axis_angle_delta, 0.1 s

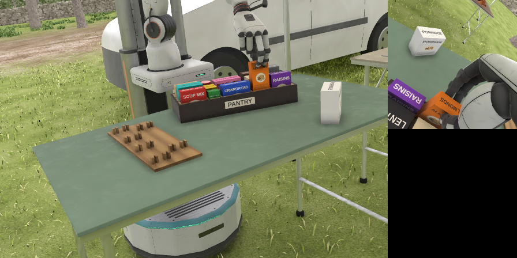R 492 192 179, 1 -2 -100, 96 -28 1, 27, tips 22 44 176, 33 93 177, 9 92 177, -15 61 79, -31 60 72. Base. Camera 1697 -748 491, -83 43 -34, 50 86 -12

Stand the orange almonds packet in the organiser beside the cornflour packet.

position: 0.0 0.0 -0.1; rotation: 0.13 -0.97 -0.20 0.1; gripper: 1.3; thumb: 0.0 1.6 -0.5; index: 0.0 -0.7 -0.2; middle: 0.0 -1.0 -0.4; ring: 0.0 0.1 0.0; little: 0.1 -0.1 0.1
base: 0.0 0.0 0.0
